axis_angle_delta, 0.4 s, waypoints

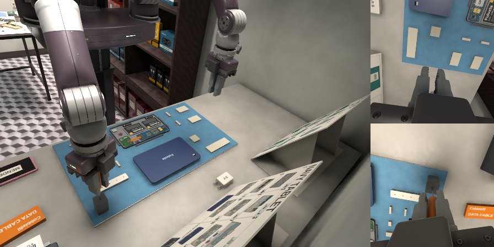R 588 -253 115, 4 2 -100, 37 -93 0, 16. L 514 201 216, 0 0 -100, -100 1 0, 14. Base. Camera 932 -361 578, -55 58 -60, 64 75 14

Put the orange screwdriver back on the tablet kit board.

right position: -0.1 0.0 -1.6; gripper: 0.9
left position: 0.0 0.0 0.0
base: 0.0 0.0 0.0
